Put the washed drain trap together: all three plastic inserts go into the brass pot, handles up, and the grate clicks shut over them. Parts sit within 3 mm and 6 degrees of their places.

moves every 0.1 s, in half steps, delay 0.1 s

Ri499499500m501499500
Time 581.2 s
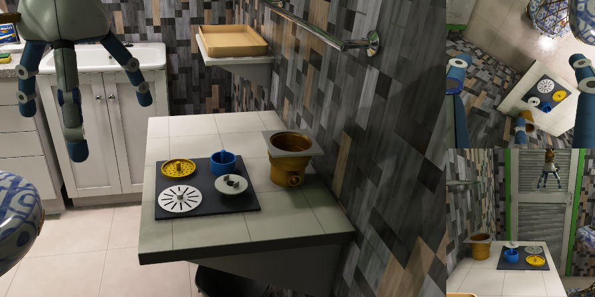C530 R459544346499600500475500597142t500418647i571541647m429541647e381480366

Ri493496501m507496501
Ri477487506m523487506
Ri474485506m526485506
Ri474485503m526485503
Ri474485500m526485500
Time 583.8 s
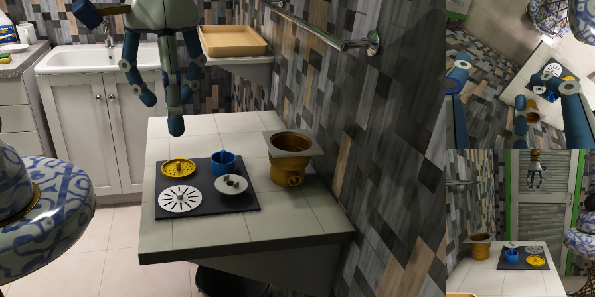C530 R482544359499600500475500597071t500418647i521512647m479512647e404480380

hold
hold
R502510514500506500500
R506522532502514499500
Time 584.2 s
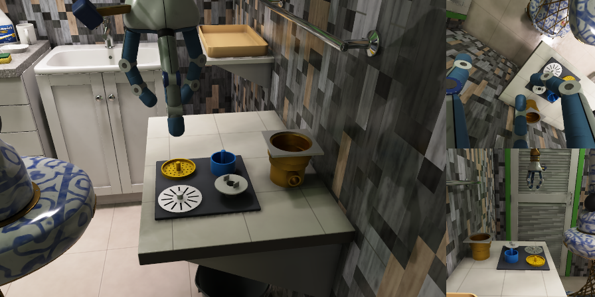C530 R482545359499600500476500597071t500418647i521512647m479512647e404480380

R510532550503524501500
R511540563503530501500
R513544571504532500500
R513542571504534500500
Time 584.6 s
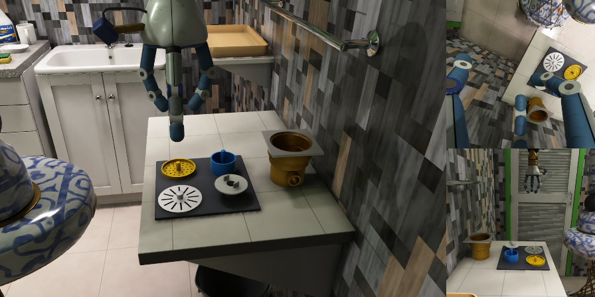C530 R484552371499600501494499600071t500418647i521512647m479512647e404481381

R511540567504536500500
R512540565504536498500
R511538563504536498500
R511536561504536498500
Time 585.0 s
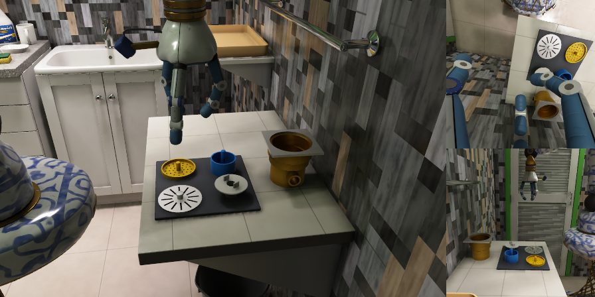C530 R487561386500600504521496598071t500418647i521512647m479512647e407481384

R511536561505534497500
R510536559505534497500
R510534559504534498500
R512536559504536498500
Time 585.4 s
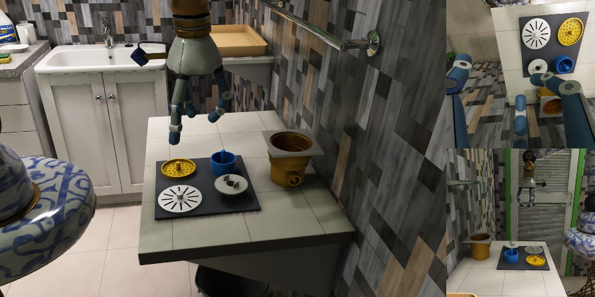C530 R489570399502600506546494588071t500418647i521512647m479512647e410482387

R512536559504536498500
R510536559503536497500
R510536559503536497500
R510538559503534497500
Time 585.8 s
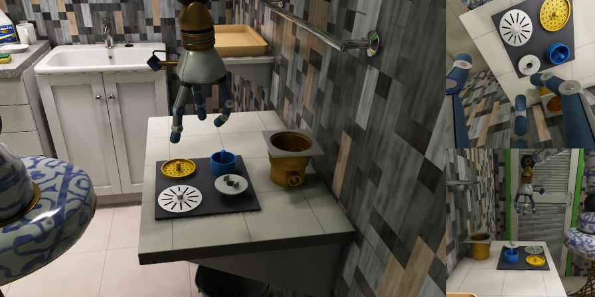C530 R491578412506600506568492572071t500418647i521512647m479512647e414483392

R512538559503534497500
R510538559505536496500
R511542561505536496500
R511544561503534497500
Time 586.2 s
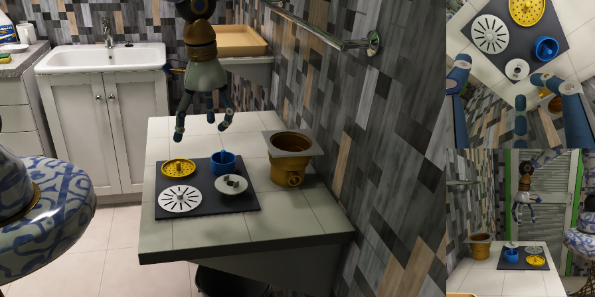C530 R494586425510599506585489551071t500418647i521512647m479512647e418486399

R511548563501534497500e519524555
R510550564503534497500e517528560
R510554559503534497500
R508556551503530497500
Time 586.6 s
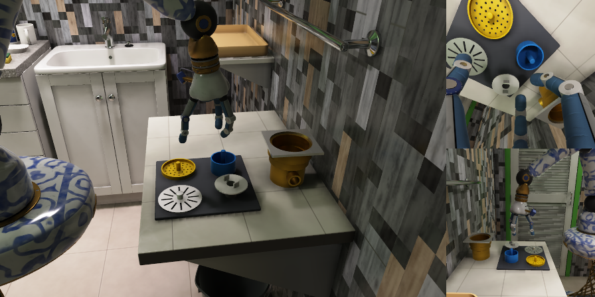C530 R496597439513599504595487528071t500418647i521512647m479512647e423491411

R506550537501524497500
R502538519501516497500
R501518506
hold
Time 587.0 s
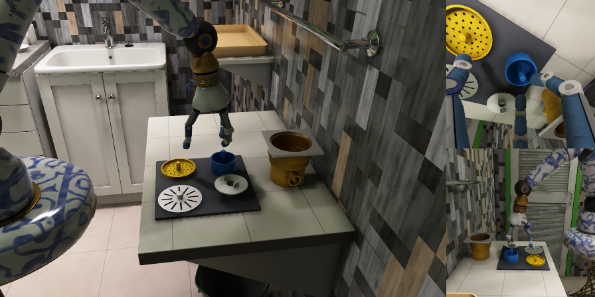C530 R497607445515599502598485512071t500418647i521512647m479512647e426497420

R500500500500500500500
hold
hold
R503508497
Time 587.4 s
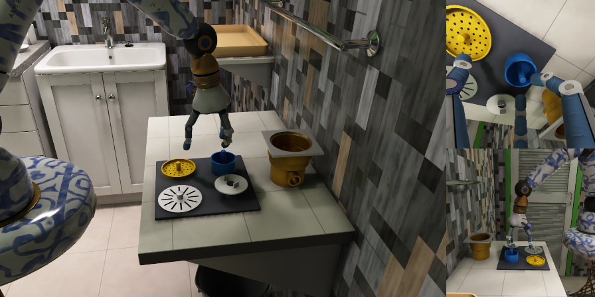C530 R498607446515599502598485512071t500418647i521512647m479512647e426497421

R506520495498500501500
R507526497
R504524498
R500522500
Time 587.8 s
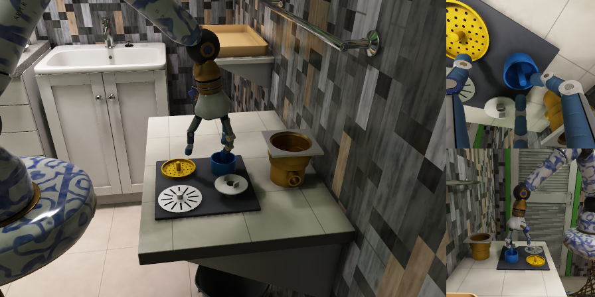C530 R499611445515599501598485512071t500418647i521512647m479512647e428499422

R500520500
hold
hold
hold
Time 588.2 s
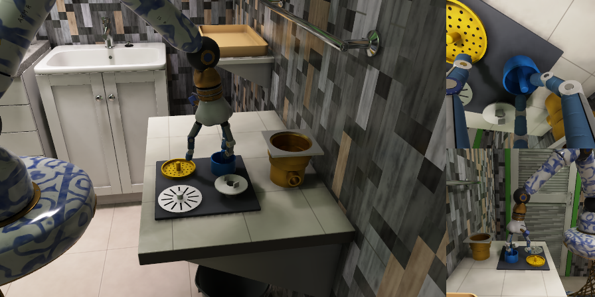C530 R499615445515599501598485512071t500418647i521512647m479512647e430501423

R500500500
Ri495497501m505497501
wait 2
Ri494496499m506496499
Ri495497499m505497499
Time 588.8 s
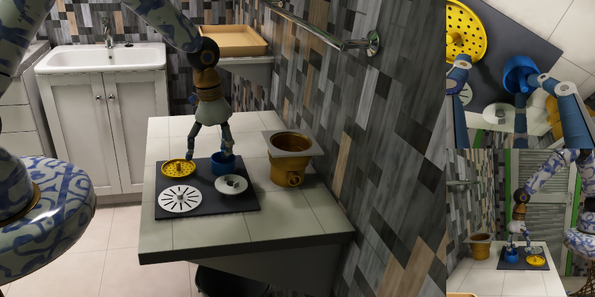C530 R499615445515599501598485512065t500418647i517510648m483510648e430501423

hold
hold
Ri498499499m502499499
Ri497498499m504498499
Ri496498499m505498499
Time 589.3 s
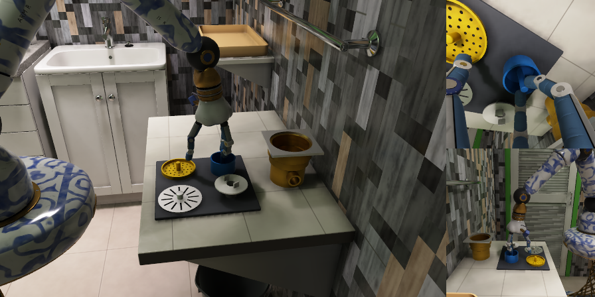C530 R499615445515599501598485512058t500418647i513507647m487507647e430501423

Ri495498499m506498499
Ri494499498m506498498
Ri493499498
R499498498i493500497m505500497
R497482499
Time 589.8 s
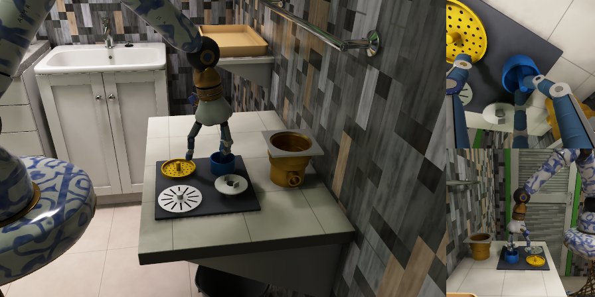C530 R499615445515599501598485512056t500418647i512506647m488506647e430501423

R497462497
R503438492
R514418487
R534412487
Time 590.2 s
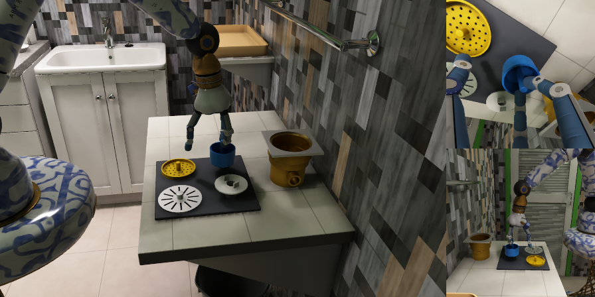C530 R499605444515599501598485512057t500418647i511506647m487507647e427498420

R555416486
R576426487
R587438488
R597454490499500498500
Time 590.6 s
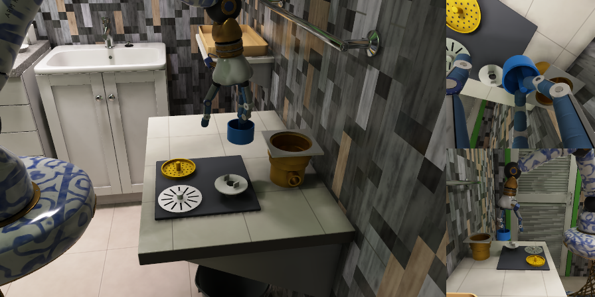C530 R512587441515599501598485512057t500418647i511506647m487507647e429496416

R601468491
R600488493
R593508497
R566524500
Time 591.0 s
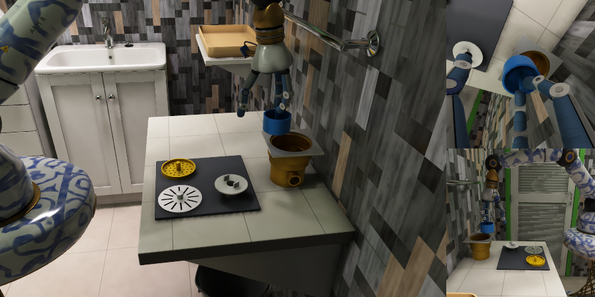C530 R533582439515599500598485512057t500418647i511506647m487507647e444507417

R537528503
R514518502
hold
hold
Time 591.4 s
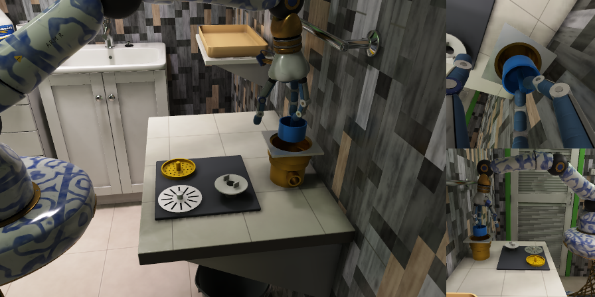C530 R541586440515599501598485512057t500418647i511506647m487507647e453517417

hold
hold
R500518500
R498538501
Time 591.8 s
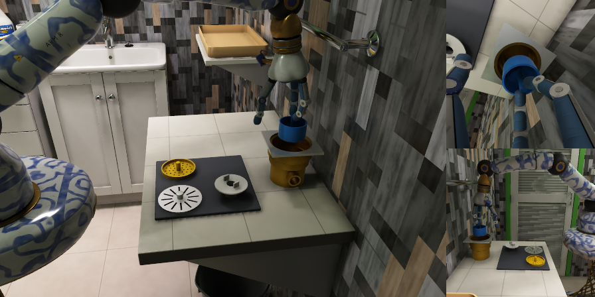C530 R541586440516599501598484512057t500418647i511506647m487507647e453517417

R499556503
R500562500
R502552499
R499536498
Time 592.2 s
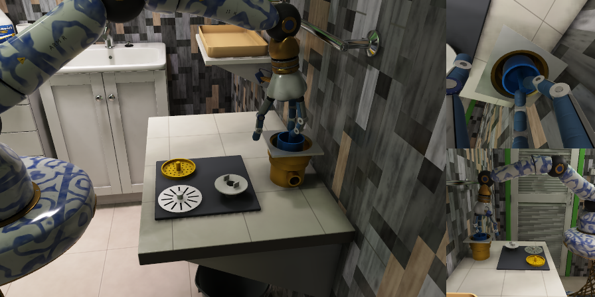C530 R541599440515599501598485512057t500418647i511506647m487507647e454519419

R499522498
R500520500e500508509
R500522500
R500526500
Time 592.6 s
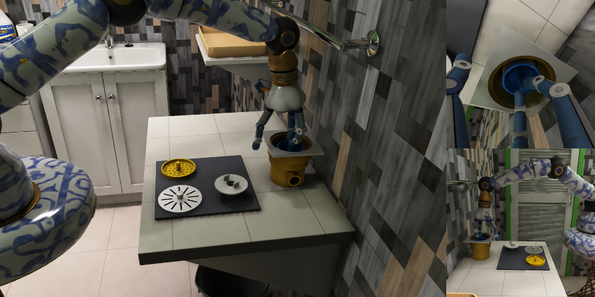C530 R541604440515599501598485512057t500418647i511506647m487507647e455521420

R500528500
R500532500
R500532500
R500528500
